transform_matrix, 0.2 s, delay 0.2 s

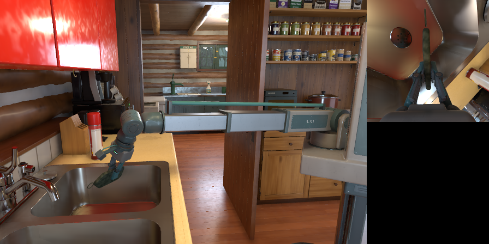R 754 730 938, 46 0 -89, 89 -3 46, 11. Base. Camera 133 1309 1300, 47 -86 -20, -88 -48 0
matrix: 0.029 0.889 0.456 0.754 0.999 -0.034 0.004 0.730 0.019 0.456 -0.890 0.938; gripper: 0.011
base: 0.000 0.000 0.000

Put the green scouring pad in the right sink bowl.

matrix: -0.072 0.863 0.499 0.753 0.997 0.061 0.038 0.752 0.002 0.501 -0.866 0.829; gripper: 0.000
